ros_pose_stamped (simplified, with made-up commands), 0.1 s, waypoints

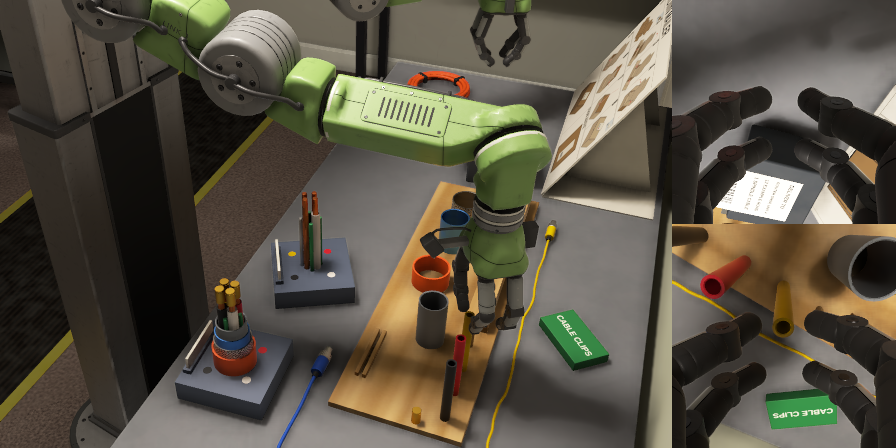R 620 -46 914, 0 0 -100, -71 70 0, 25, tips 18 -21 146, 18 21 147, -18 20 147, -18 -20 147. L 354 575 957, 0 -1 -100, 82 58 0, 15, tips 18 16 147, 18 -15 147, -18 -15 147, -18 15 147. Base. Camera 872 -772 1626, -44 66 -61, 83 55 0
right_pose: {position: {x: 0.6196, y: -0.0464, z: 0.9140}, orientation: {x: 0.387, y: -0.922, z: 0.001, w: 0.000}}
right_gripper: {position: 0.0252}
right_thumb: {thumb_x: 0.0182, thumb_y: -0.0207, thumb_z: 0.1465}
right_index: {index_x: 0.0184, index_y: 0.0205, index_z: 0.1468}
right_middle: {middle_x: -0.0184, middle_y: 0.0199, middle_z: 0.1468}
right_ring: {ring_x: -0.0184, ring_y: -0.0203, ring_z: 0.1466}
left_pose: {position: {x: 0.3542, y: 0.5750, z: 0.9573}, orientation: {x: 0.461, y: 0.888, z: -0.003, w: 0.003}}
left_gripper: {position: 0.0150}
left_thumb: {thumb_x: 0.0184, thumb_y: 0.0155, thumb_z: 0.1466}
left_index: {index_x: 0.0184, index_y: -0.0154, index_z: 0.1468}
left_middle: {middle_x: -0.0184, middle_y: -0.0154, middle_z: 0.1468}
left_ring: {ring_x: -0.0184, ring_y: 0.0154, ring_z: 0.1468}
base: {forward: 0.0000, left: 0.0000, turn_left: 0.000}

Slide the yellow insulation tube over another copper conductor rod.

right_pose: {position: {x: 0.6197, y: -0.0465, z: 0.9133}, orientation: {x: 0.386, y: -0.922, z: 0.003, w: 0.000}}
right_gripper: {position: 0.0143}
right_thumb: {thumb_x: 0.0182, thumb_y: -0.0158, thumb_z: 0.1465}
right_index: {index_x: 0.0184, index_y: 0.0146, index_z: 0.1468}
right_middle: {middle_x: -0.0184, middle_y: 0.0149, middle_z: 0.1467}
right_ring: {ring_x: -0.0184, ring_y: -0.0154, ring_z: 0.1466}
left_pose: {position: {x: 0.3542, y: 0.5748, z: 0.9574}, orientation: {x: 0.462, y: 0.887, z: -0.004, w: 0.005}}
left_gripper: {position: 0.0152}
left_thumb: {thumb_x: 0.0184, thumb_y: 0.0162, thumb_z: 0.1459}
left_index: {index_x: 0.0184, index_y: -0.0157, index_z: 0.1469}
left_middle: {middle_x: -0.0184, middle_y: -0.0157, middle_z: 0.1469}
left_ring: {ring_x: -0.0184, ring_y: 0.0157, ring_z: 0.1469}
base: {forward: -0.0001, left: -0.0002, turn_left: -0.001}
